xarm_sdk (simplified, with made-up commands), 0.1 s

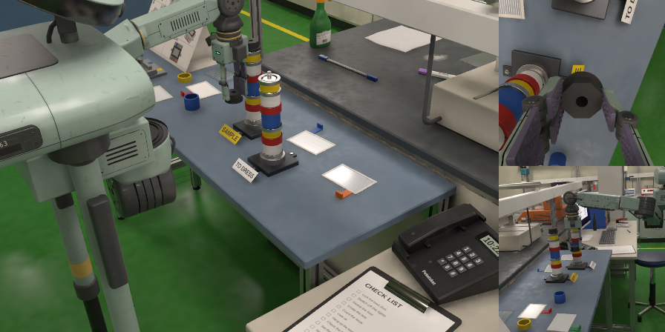R 644 348 172, 0 0 -100, -98 -19 0, 40. Base. Camera -77 -907 843, 44 72 -53, 84 -55 -6
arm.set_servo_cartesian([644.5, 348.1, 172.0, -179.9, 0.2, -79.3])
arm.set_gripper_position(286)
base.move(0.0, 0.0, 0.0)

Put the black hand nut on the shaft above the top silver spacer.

arm.set_servo_cartesian([677.2, 315.1, 208.0, -179.9, 0.2, -72.3])
arm.set_gripper_position(271)
base.move(0.0, 0.2, 0.0)
